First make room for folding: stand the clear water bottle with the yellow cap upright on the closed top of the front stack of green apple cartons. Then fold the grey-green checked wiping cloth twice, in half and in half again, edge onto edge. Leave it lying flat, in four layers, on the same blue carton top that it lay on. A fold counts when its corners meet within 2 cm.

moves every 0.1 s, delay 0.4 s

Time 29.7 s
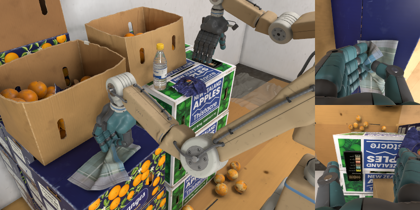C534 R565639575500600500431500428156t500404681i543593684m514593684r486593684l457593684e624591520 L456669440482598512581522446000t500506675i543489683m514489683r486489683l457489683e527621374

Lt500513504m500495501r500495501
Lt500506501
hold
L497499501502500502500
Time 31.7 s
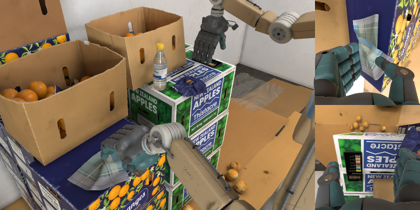C534 R565639575500600499431500428156t500404681i543593684m514593684r486593684l457593684e624590520 L469662409443568547552574457042t500535680i543468684m514468684r486468684l457468684e555622310

L500501498
R501500498
hold
hold
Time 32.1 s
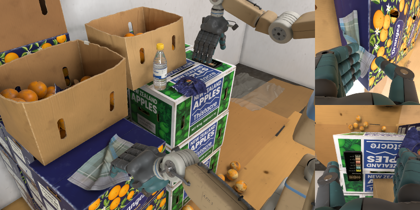C534 R565639575500600500431500428156t500404681i543593684m514593684r486593684l457593684e624590520 L474671404443567548551574457042t500535680i543468684m514468684r486468684l457468684e564623307

hold
L500501500
hold
L500501499
hold
L500502498
L500510498
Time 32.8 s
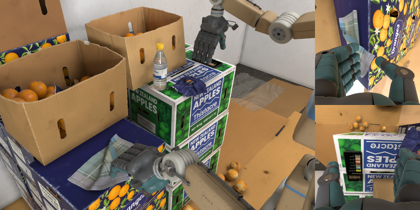C534 R565639575500600500431500428156t500404681i543593684m514593684r486593684l457593684e624590520 L474670404443567547552574457042t500535680i543468684m514468684r486468684l457468684e564623308

L500519498
L500521498501500500500
L499517499
L496510501
L493503505
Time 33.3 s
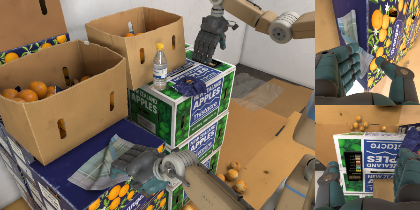C534 R565639575500600500431500428156t500404681i543593684m514593684r486593684l457593684e624590520 L474674404443567547552574457042t500535680i543468684m514468684r486468684l457468684e565625309

L492501506
L493500505t500497500i500503500m500503500r500503500l500503500
L496500502t500492500i500509500m500509500r500509500l500509500
L499499499t500488500i500512500m500512500r500512500l500512500
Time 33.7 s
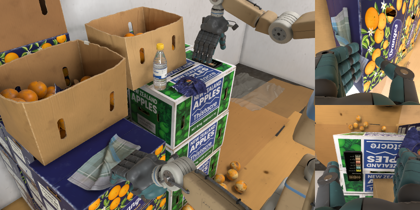C534 R565639575500600500431500428156t500404681i543593684m514593684r486593684l457593684e624590520 L472679405443567548552574457042t500535680i543468684m514468684r486468684l457468684e566628312

L501498497t500488500i500513500m500513500r500513500l500513500
L502499497t500489500i500506500m500506500r500506500l500506500
L502500497t500495500i500506500m500506500r500506500l500506500
R500500498 L502500497t500495500
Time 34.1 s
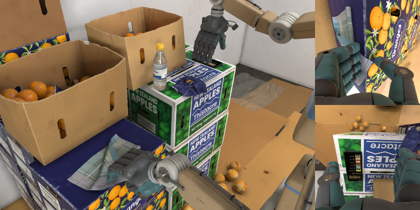C534 R565639575500600500431500428156t500404681i543593684m514593684r486593684l457593684e624591520 L470678407443567548552574457031t500531680i543474684m514474684r486474684l457474684e564628314

L501500497t500491496i500506498m500506498r500506498l500506498
L501500497t500481492i500510496m500510496r500510496l500510496
L502499497t500481491i500510496m500510496r500510496l500510496
L502499497t500489495i500506498m500506498r500506498l500506498
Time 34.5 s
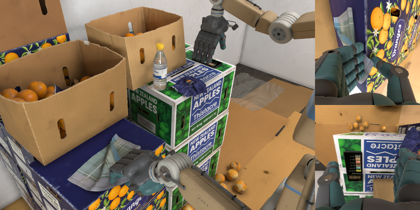C534 R565639575500600500431500428156t500404681i543593684m514593684r486593684l457593684e624590520 L471677406443567548551574457015t500522680i543482684m514482684r486482684l457482684e564627313

L501500496t500498500i500502500m500502500r500502500l500502500
L501499497t500498500i500502500m500502500r500502500l500502500
Lt500489495i500506498m500506498r500506498l500506498
L500499499t500484492i500509497m500509497r500509497l500509497
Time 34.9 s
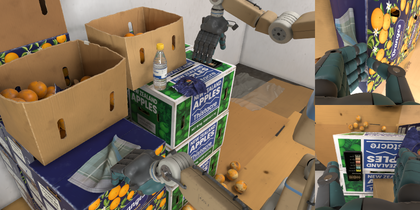C534 R565639575500600500431500428156t500404681i543593684m514593684r486593684l457593684e624590520 L471676406443567548552574457000t500509675i543489681m514489681r486489681l457489681e565627312

L499494500
L498487502500499499500t500484492
L492483505501497496500i500508497m500508497r500508497l500508497
L485483508501494491500t500483492
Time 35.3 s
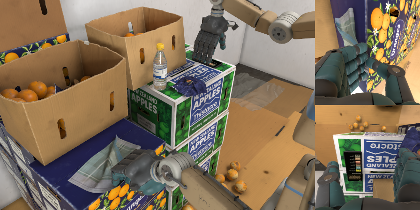C534 R565639575500600500431500428156t500404681i543593684m514593684r486593684l457593684e624590520 L472675405443567548552574457000t500509675i543490682m514490682r486490682l457490682e564626311

L477486509501489486500m500509497r500509497
L471489507502485483500i500509497l500509497
L467491505502483482500
L466494503502483482500
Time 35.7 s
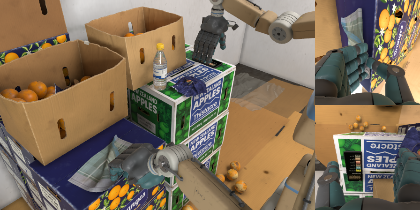C534 R565639575500600500431500428156t500404681i543593684m514593684r486593684l457593684e624590520 L468668408446570546558571460000t500509675i543490682m514490682r486490682l457490682e556623312

L465496500501484483500t500483491
L466499497500484485500i500509496m500510496r500509496l500509496
L467502495499484486500r500510496
L469504494499484486500
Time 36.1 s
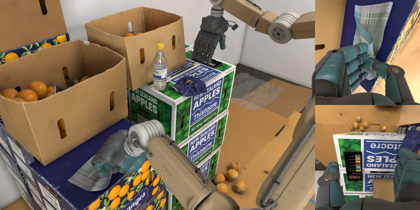C534 R565639575500600500431500428156t500404681i543593684m514593684r486593684l457593684e624591520 L455664410456582536582553479000t500508676i543491682m514490682r486491682l457491682e538619323

L472507493498486489500t500483491i500509496l500509496
L477508492498489492500
L487506494499494496500
hold
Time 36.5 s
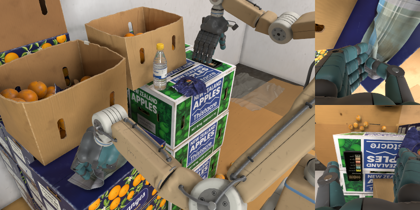C534 R565639575500600500431500428156t500404681i543593684m514593684r486593684l457593684e624591520 L441665409469591527595532501000t500508676i543491682m514491682r486491682l457491682e525614337

L501501498499500501500
hold
L500502499
hold
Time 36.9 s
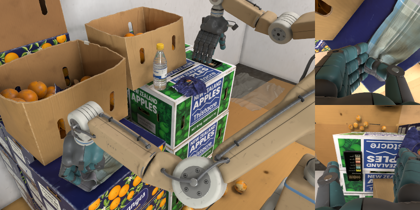C534 R565639575500600500431500428156t500404681i543593684m514593684r486593684l457593684e625591520 L434667407474594523597524510000t500508676i543491682m514491682r486491682l457491682e520611345

hold
hold
hold
L493504497
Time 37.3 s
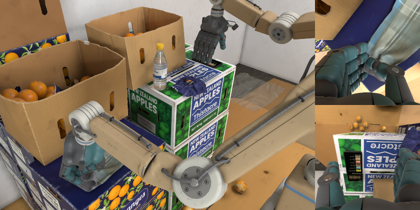C534 R565639575500600500431500428156t500404681i543593684m514593684r486593684l457593684e625591520 L434667407474594522596525510000t500508676i543491682m514491682r486491682l457491682e520612345

L487506496t500483492m500509496r500509496
L490505497t500490496i500504498m500504498r500504498l500504498
Lt500504502i500496500m500496500r500496500l500495500
Lt500514504i500490501m500490501r500490501l500490501
Lt500517505i500490501m500490501r500490501l500490501
Lm500492501r500492501
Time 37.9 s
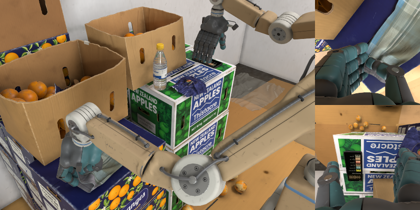C534 R565639575500600500431500428156t500404681i543593684m514593684r486593684l457593684e624591520 L431668406474594522596524510000t500508676i543491682m514491682r486491682l457491682e518610347

Lt500508502
Li500499500m500499500r500499500
L499501498
L491500498
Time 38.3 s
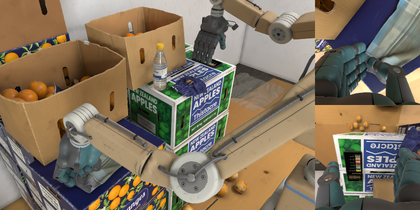C534 R565639575500600500431500428156t500404681i543593684m514593684r486593684l457593684e625591520 L431668406474594522596525510011t500518679i543482683m514482683r486482683l457482683e519611347

L483498497
L485489498
L493480499500501500500t500503500i500497500m500497500r500497500l500497500
L506473503498508502500t500509500i500492500m500492500r500492500l500492500
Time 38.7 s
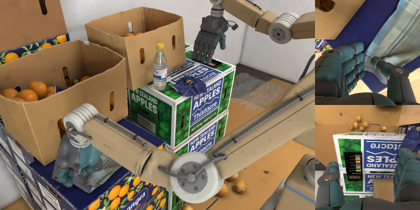C534 R565639575500600500431500428156t500404681i543593684m514593684r486593684l457593684e624591520 L430668406474594522596525510018t500523680i543480684m514480684r486480684l457480684e518610348

L518473507496516504500t500510500i500490500m500490500r500490500l500490500
L529482514492529506500
L534492520489541507500i500496500m500496500r500496500l500496500
L536498523487546508500
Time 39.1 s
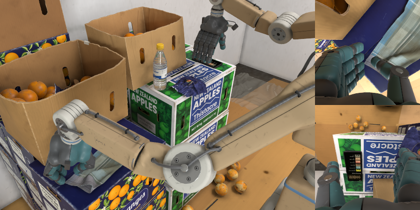C534 R565639575500600500431500428156t500404681i543593684m514593684r486593684l457593684e625591520 L425662406474594522597525508020t500524680i543478684m514478684r486478684l457478684e515606349

L536499525487547508500
L535500525488547508500
L532502527489548506500
L528505528491548502500
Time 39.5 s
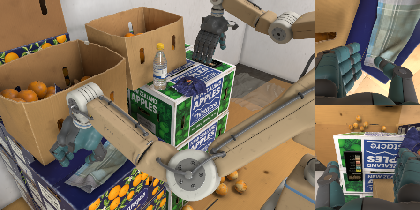C534 R565639575500600500431500428156t500404681i543593684m514593684r486593684l457593684e624591520 L438655413475594521586532459037t500532680i543470684m514470684r486470684l457470684e518610347

L524507531493548497500
L521510532493549494500
L520511533493549494500
L520511534493549495500
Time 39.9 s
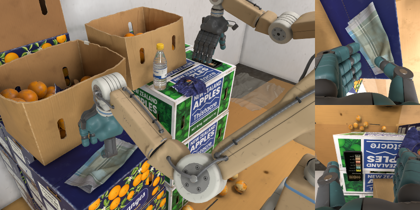C534 R565639575500600500431500428156t500404681i543593684m514593684r486593684l457593684e624591520 L452655425479596521533527410038t500533680i543470684m514470684r486470684l457470684e522616355

L519510531494544495500
L512506519496528497500
L505502506
hold
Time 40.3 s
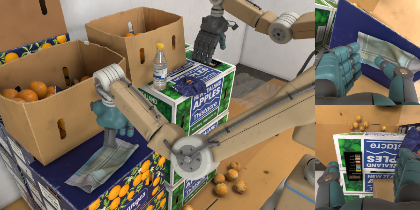C534 R565639575500600500431500428156t500404681i543593684m514593684r486593684l457593684e624591520 L461659439501599517465516408038t500533680i543470684m514470684r486470684l457470684e520614375

L500501497
L499501498
hold
L505504497501498499500
